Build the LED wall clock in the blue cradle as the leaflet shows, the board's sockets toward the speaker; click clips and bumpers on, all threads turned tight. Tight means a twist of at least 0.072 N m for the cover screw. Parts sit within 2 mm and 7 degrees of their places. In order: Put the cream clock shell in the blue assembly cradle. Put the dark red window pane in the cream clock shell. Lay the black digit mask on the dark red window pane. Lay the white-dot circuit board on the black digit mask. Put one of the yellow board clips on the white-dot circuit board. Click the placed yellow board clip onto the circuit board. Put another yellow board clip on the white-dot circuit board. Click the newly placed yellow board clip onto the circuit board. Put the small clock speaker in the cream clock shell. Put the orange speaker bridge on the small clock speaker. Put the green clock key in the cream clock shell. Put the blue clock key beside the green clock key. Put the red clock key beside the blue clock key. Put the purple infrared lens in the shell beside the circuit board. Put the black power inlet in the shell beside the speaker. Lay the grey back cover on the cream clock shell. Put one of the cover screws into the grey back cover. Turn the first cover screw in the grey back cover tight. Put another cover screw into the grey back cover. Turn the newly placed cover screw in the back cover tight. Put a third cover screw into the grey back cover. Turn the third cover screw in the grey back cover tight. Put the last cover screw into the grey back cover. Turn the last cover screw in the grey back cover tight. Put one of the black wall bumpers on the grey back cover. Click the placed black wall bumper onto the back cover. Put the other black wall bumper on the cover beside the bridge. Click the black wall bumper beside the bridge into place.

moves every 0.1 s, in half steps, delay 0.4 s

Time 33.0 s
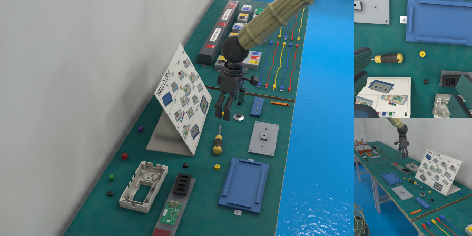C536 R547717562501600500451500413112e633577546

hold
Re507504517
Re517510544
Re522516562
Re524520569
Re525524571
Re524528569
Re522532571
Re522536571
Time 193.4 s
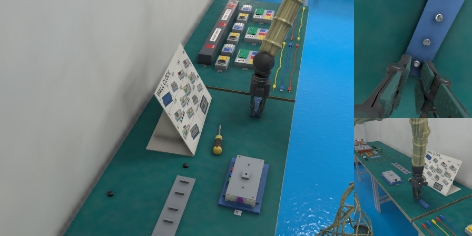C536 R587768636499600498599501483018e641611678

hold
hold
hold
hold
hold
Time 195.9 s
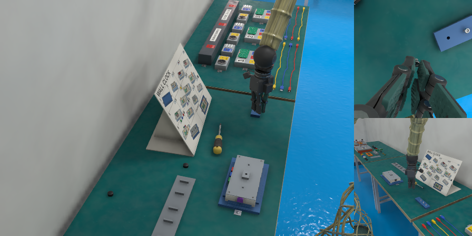C536 R585754621501600498586500552008e631597670

R490498424500400500500e407474406
R490500424500400500500e406474395
R491500423500398500500e411474383
R490498421500398500500e418474376
R490498424500400500500e423474367
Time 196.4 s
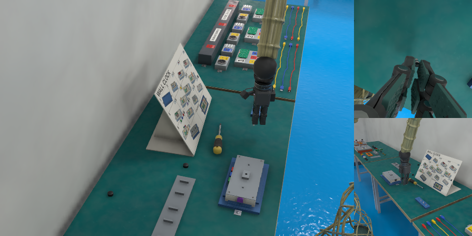C536 R582754598502600500498501600008e605589651

R490498424500400500500
R490500424500400500500
R490500424500400500500
R491500425500402500500
R492498434500414500500e475488365
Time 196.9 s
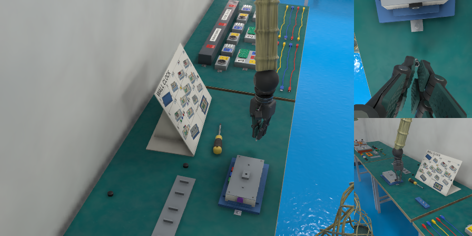C536 R579754578502600501417501555008e581582618

R494500447500430500500e485492390
R495506466500456500500e489504440
R498514485500480500500e490514481
R497512497499494501500e494512500
R500504500e499504504
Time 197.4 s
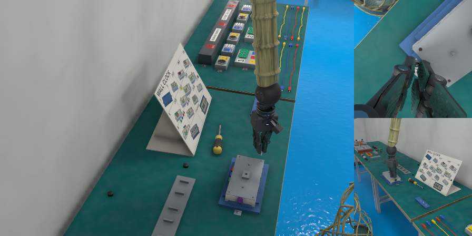C536 R577754558500600503405501470008e568578578

Re500500506
R501498499
hold
hold
hold
